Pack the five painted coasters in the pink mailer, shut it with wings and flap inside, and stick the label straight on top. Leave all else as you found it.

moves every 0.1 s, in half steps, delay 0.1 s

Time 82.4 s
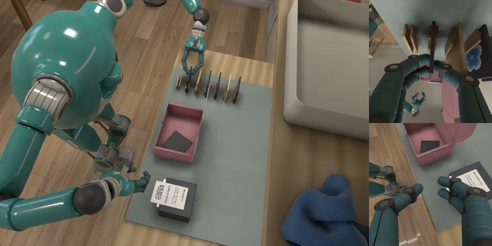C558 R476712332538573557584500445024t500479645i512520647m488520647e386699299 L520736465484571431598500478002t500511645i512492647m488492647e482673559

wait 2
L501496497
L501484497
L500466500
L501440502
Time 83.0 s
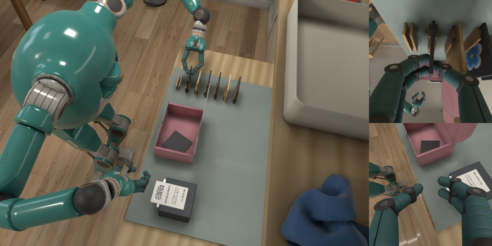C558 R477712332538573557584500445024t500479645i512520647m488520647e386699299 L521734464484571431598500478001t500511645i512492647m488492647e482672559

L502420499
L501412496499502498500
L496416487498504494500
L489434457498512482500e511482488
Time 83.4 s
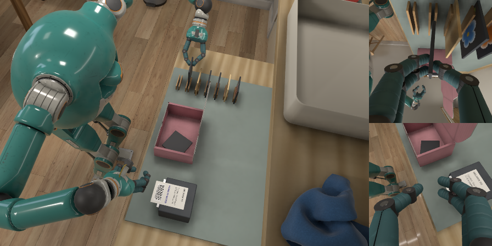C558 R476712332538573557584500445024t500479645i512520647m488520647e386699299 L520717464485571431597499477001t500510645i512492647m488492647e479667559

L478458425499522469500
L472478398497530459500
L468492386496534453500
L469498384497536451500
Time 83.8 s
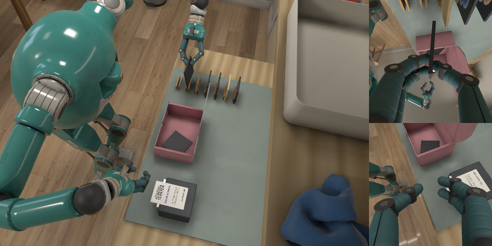C558 R476712332537573557584500445024t500479645i512520647m488520647e386699299 L516709447491573432589475461001t500510645i512492647m488492647e490668552

L474504384497536451500e577514425
L478510383497534451500e576512415
L481516386495534451500e569514407
L486522389496534453500
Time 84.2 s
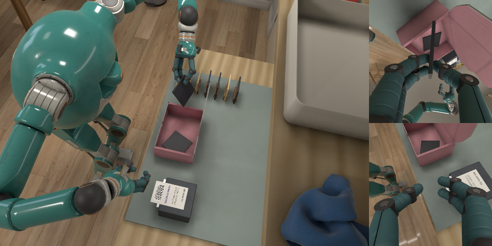C558 R476712332537573557584500445024t500479645i512520647m488520647e386699299 L510711419501573432556443440001t500510645i512492647m488492647e506671533

L491522392498532453500
L491524398498530454500
L492522408496526459500
L495518432497520470500e519512433
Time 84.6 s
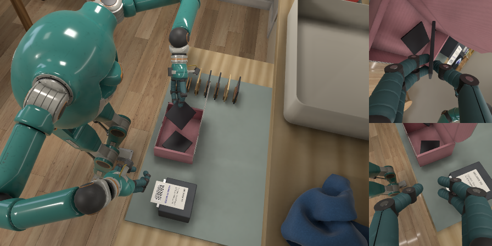C558 R477712332537573557584500445024t500479645i512520647m488520647e386699299 L508715399508570429525430433001t500510645i512492647m488492647e516676512

L497510457498514480500
L498504482499506490500
L501504496
hold
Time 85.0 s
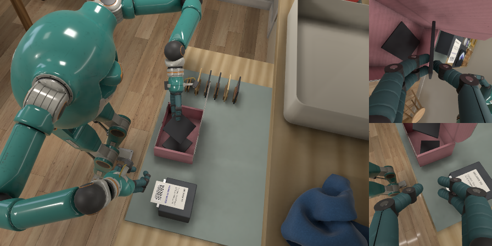C558 R476712332537573557584500445024t500479645i512520647m488520647e386699299 L507717391511568428510427433001t500510645i512492647m488492647e517677506

L500500500500500500500
L500502500
L501514496
L501530491
L501550485
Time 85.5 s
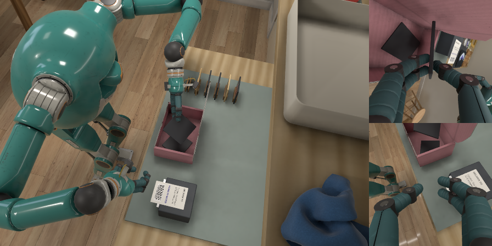C558 R476712332538573557584500445024t500479645i512520647m488520647e386699299 L508720390511568428510427433001t500510645i512492647m488492647e517679505

L502564480
L501562485e501540485
L499550492e501528489
L500536500504500501500
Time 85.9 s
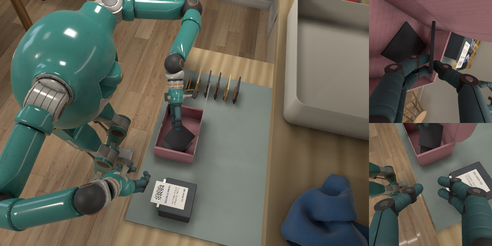C558 R477712332538573557584500445024t500479645i512520647m488520647e386699299 L508732386511568428510427433001t500510645i512492647m488492647e518688502

L498528507511500501500t500493497i500506498m500506498
L499516509515500501500t500498499i500502499m500502499
L499512509520500502500t500501500i500499500m500499500
L501512508524500503500t500502500i500498500m500498500
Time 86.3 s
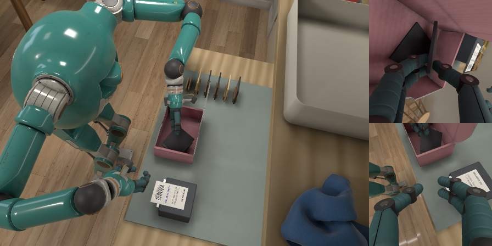C558 R476712332538573557584500445024t500479645i512520647m488520647e386699299 L508737388510575435511434425003t500511645i512491647m488491647e518686499

L501516508528498504500t500504500i500497499m500497499
L501524508531500505500t500504500i500496499m500496499
L501528508531500505500t500512500i500488499m500488499
L501526508527500504500t500510500i500490500m500490500
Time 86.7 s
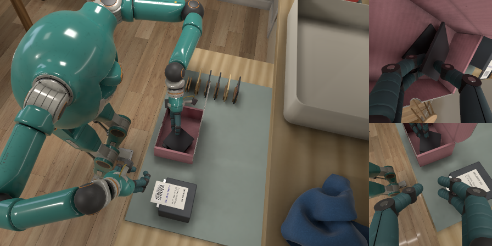C558 R476712332538573557584500445024t500479645i512520647m488520647e386699299 L507742390507588453513452413015t500517645i512485646m488485646e518682490

L499524509522500503500t500505500
L497518511515500501500t500501500
L498506513509500501500
L498482513
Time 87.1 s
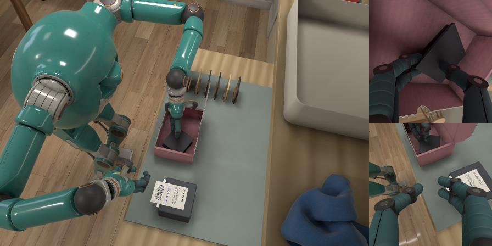C558 R477712332537573557584500445024t500479645i512520647m488520647e386699299 L507746392505593463513463408028t500523645i512478647m488478647e518681487

L499454511e499464509
L502428506500498500500
L502416508501496502500t500496500i500504500m500504500
L506426534497488511500t500495500i500505500m500505500
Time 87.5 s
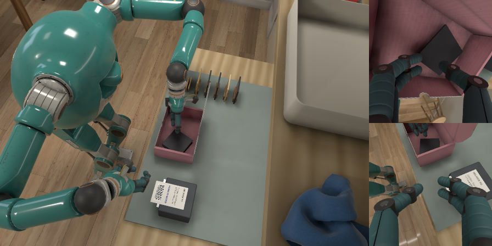C558 R476712332538573557584500445024t500479645i512520647m488520647e386699299 L507735395505593464514464408028t500523645i512478647m488478647e518672489

L514440565494476521500t500498500i500502500m500502500
L523456593490466528500t500496499i500503499m500503499
L526468609488460535500t500499500i500501500m500501500
L527474617487456538500t500496499i500503499m500503499
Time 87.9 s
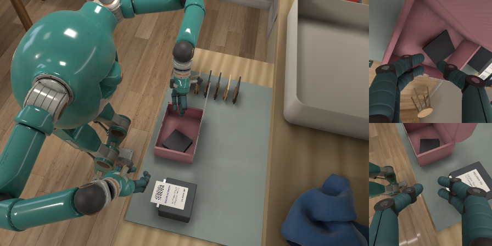C558 R477712332538573557584500445024t500479645i512520647m488520647e386699299 L511722413496591458543464417018t500518645i512483646m488483646e515670512

L529474617487456538500t500494498i500505499m500505499e444498640
L534480613487458538500t500491497i500507498m500507498e436494621
L540490607488460535500t500502501i500499501m500499501
L550504599489462533500
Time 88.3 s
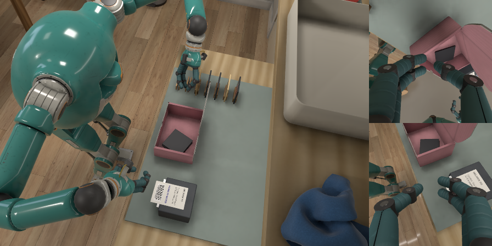C558 R476711332538573557584499445024t500479645i512520647m488520647e386699299 L517718435487585448571471436007t500511643i512488645m488488645e502670539

L561516592491464530500
L569526585490466528500
L574532581490468528500
L572536574491470526500
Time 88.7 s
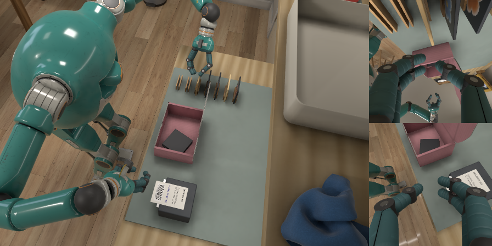C558 R476712332538573557584500445024t500479645i512520647m488520647e386699299 L530721454484577438590486459016t500517645i512484647m488484647e493673549

L564532564495472523500
L547524548497480516500
L531516530497488509500
L515508514499494504500
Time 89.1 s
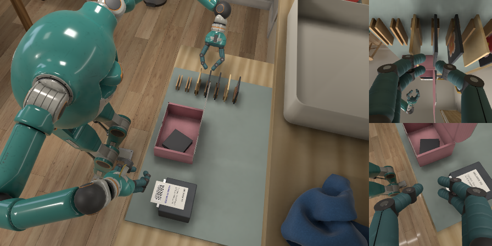C558 R477712332538573557584500445024t500479645i512520647m488520647e386699299 L542727466484571432597498476016t500517645i512484647m488484647e493677551

hold
L500500500
L500500500500500500500
L499502498
L498510492
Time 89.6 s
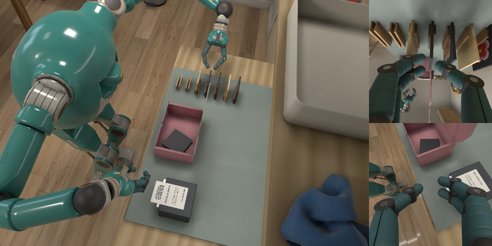C558 R476712332538573557584500445024t500479645i512520647m488520647e386699299 L544728467484571431597500478016t500517645i512484647m488484647e493677550

L496518487
L494524481
L495528477
L495526477
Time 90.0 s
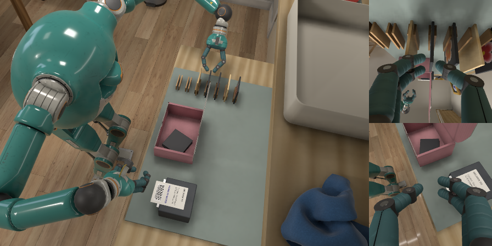C558 R476712332538573557584500445024t500479645i512520647m488520647e386699299 L543732464484571431597500478016t500517645i512484647m488484647e494679549

L496522482t500496500i500504500m500504500
L497512490i500505500m500505500
L499504496t500495500i500505500m500505500
Lt500495500i500505500m500505500
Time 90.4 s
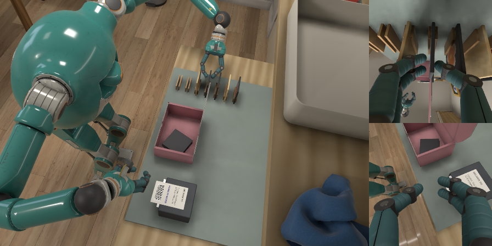C558 R477712332538573557584500445024t500479645i512520647m488520647e386699299 L542735460484571431597500478009t500514645i512487647m488487647e495681548

Lt500496500i500505500m500505500
Lt500495500i500505500m500506500
Lt500499499i500501499m500502499
Lt500495498i500503498m500503498
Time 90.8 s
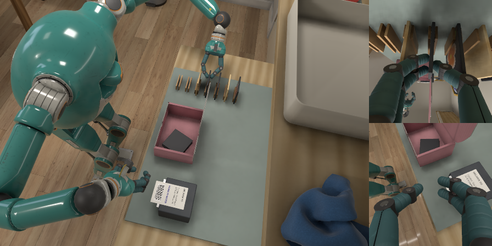C558 R476712332538573557584500445024t500479645i512520647m488520647e386699299 L542735460484571431597500478003t500511646i512491647m488491648e495681548

Lt500491496i500506497m500506497
Lt500490496i500507497m500507497
hold
Li500508497m500508497
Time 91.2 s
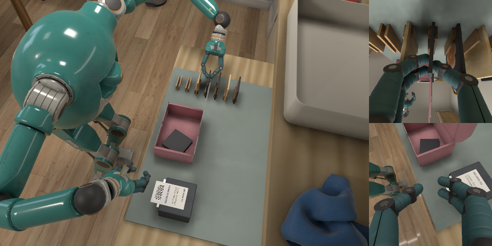C558 R476712332538573557584500445024t500479645i512520647m488520647e386699299 L542735460484571431597500478002t500510645i512491646m488491647e495681548

Lt500491496
L499498498
L499496498
L500482500e500486500
L500464500e495476504
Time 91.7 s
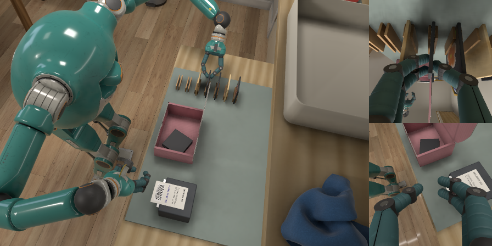C558 R477712332538573557584500445024t500479645i512520647m488520647e386699299 L542735460484571431597500478002t500510645i512492646m488491647e495680548

L500436500
L500414500
L496408495499502498500
L487414485499506492500
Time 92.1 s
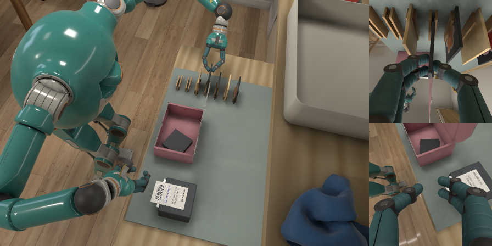C558 R476712332538573557584500445024t500479645i512520647m488520647e386699299 L542720460485571431597500478001t500510645i512491646m488491647e494673549

L461440462498514480500
L432466438498524467500
L415484422497530457500
L410490413496534453500
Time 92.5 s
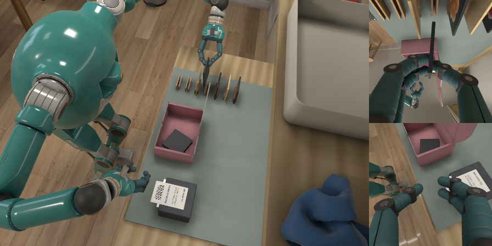C558 R476712332537573557584500445024t500479645i512520647m488520647e386699299 L531709451489573432592482465001t500510645i512491646m488491647e493669549

L414498408496536453500e522490478
L425502402496534453500
L440508397498534453500
L456514394498534453500
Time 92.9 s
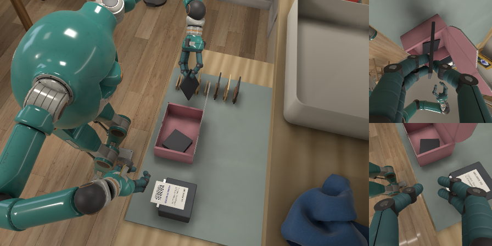C558 R476712332537573557584500445024t500479645i512520647m488520647e386699299 L514709430498573432568451446001t500510645i512491646m488491647e500668541

L471520390496534453500
L483524388496532455500
L488524390497530457500e551516396
L492522402498526461500
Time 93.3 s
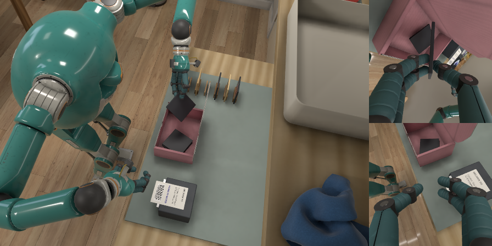C558 R477712332537573557584500445024t500479645i512520647m488520647e386699299 L509713407506571430533432434001t500510645i512491646m488491647e513673519

L495516426499520469500
L498510453498512480500
L499504477499506490500
L500502494
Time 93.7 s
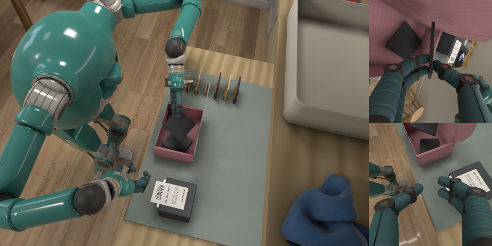C558 R477712332537573557584500445024t500479645i512520647m488520647e386699299 L507716392510568428510427433001t500510645i512491646m488491647e517675507

hold
hold
hold
L501514496
L501532489
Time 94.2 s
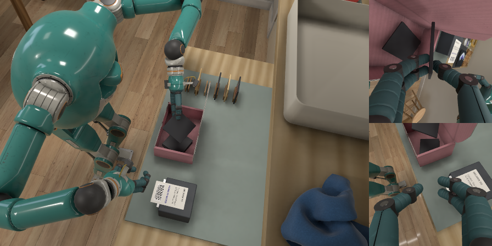C558 R476712332538573557584500445024t500479645i512520647m488520647e386699299 L507716392511568428510427432001t500510645i512491646m488491647e517676507

L500554481e506534479
L501564477e505542475
L500560481e502542480
L499546490e501532489
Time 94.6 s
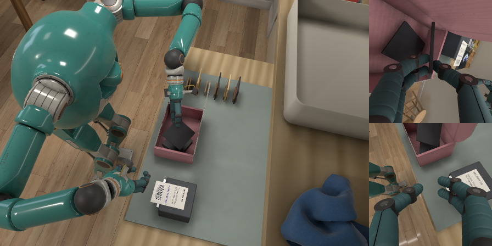C558 R477711332538573557584500445024t500479645i512520647m488520647e386699299 L508728388510568428510427432001t500510645i512491646m488491647e518684502

L499534503504500501500
L499526509511500501500t500492496i500505498m500506497
L499514509517500501500t500498499i500502499m500502499
L499512509520500502500t500501500i500499500m500499500
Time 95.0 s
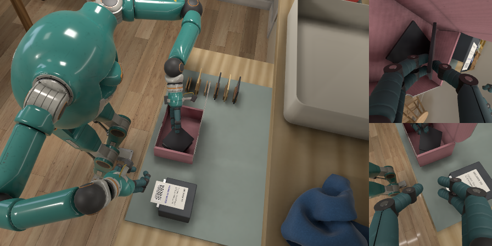C558 R476712332538573557584500445024t500479645i512520647m488520647e386699299 L507735388510572431510431429002t500509645i512491647m488491647e518685500

L501514508527500504500t500503501i500499500m500498500
L501520508531500505500t500504500i500498499m500497499
L501524508531498505500t500505500i500497499m500497499
L501528508531498505500t500512499i500489499m500489499
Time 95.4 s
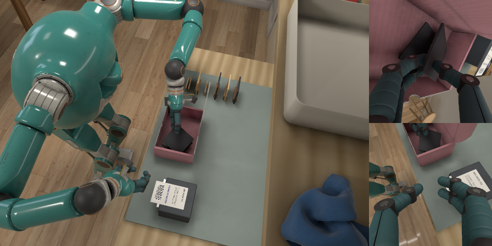C558 R476712332538573557584500445024t500479645i512520647m488520647e386699299 L507740390507586449513449415010t500514645i512488646m488487647e518680492

L499526509527500504500t500512500i500487500m500488500
L499522509520500502500t500508500i500491500m500492500
L499516515513500500500t500501500i500498500m500498500
L497504516506500500500i500501500m500501500e499488498
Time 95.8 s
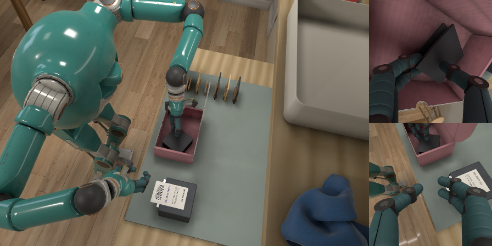C558 R477712332537573557584500445024t500479645i512520647m488520647e386699299 L507745393506593463514463408031t500524645i512477646m488477646e518679487

L500472513503500501500
L501440508t500497500i500503500m500504500
L501420510501498502500t500496500i500504500m500505500
L505418522498492507500t500496500i500504500
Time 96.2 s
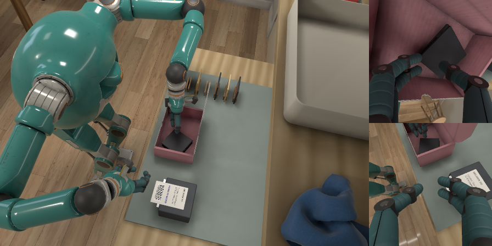C558 R476712332538573557584500445024t500479645i512520647m488520647e386699299 L507737395505593464514464408026t500522645i512479646m488479646e518672489

L513434555495480516500t500499500i500501500m500501500
L522454590492468528500t500496499i500503499m500503499
L527466611488460535500t500499500i500501500m500501500e474498636
L527470617486458536500t500496499i500503499m500503499e458496645
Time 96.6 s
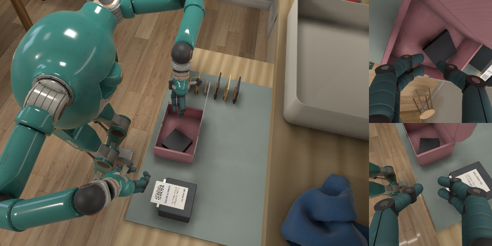C558 R476712332538573557584500445024t500479645i512520647m488520647e386699299 L510724409498592460535463414019t500518645i512482646m488483646e515668511

L531474616488458535500t500500501i500501501m500500501
L536478612488460535500t500498500i500501500m500501500
L548488604488462535500t500501501i500500501m500499501
L559498594489464533500
